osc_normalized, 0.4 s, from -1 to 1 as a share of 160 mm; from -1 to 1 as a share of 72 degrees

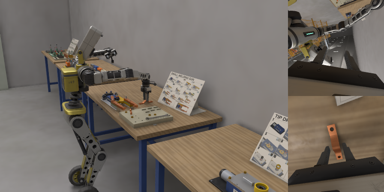R 576 -58 886, 1 0 -100, 12 -99 0, 40. L 354 216 1244, -20 -98 -6, 88 -21 43, 56. Base. Camera -375 -2223 1664, 38 88 -30, 92 -39 0

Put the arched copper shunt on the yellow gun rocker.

[0.000, -0.002, -0.054, -0.002, 0.002, 0.002, 0.27, 0.000, 0.000, 0.000, 0.000, 0.000, 0.000, -0.02, 0.000, 0.000, 0.000]
